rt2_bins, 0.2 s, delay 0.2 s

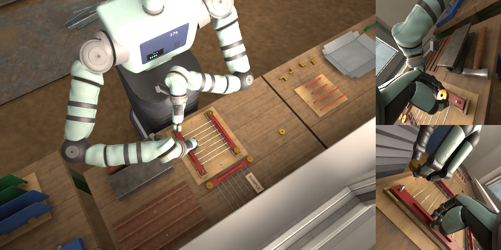R 416 -77 32, 0 1 -100, 0 100 1, 1, tips 13 31 104, 21 44 105, 4 45 105. L 320 -76 95, -1 0 -100, -89 46 1, 16, tips 13 -24 104, 21 -54 105, 5 -52 105. Base. Camera 709 -263 1001, -37 22 -90, 52 85 0

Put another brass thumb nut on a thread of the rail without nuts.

0 128 128 128 128 128 128 255 128 128 128 128 128 128 128 128 128 128 128 120 128 128 128 250 128 128 128 128 128 128 128 128 128 128 128 128
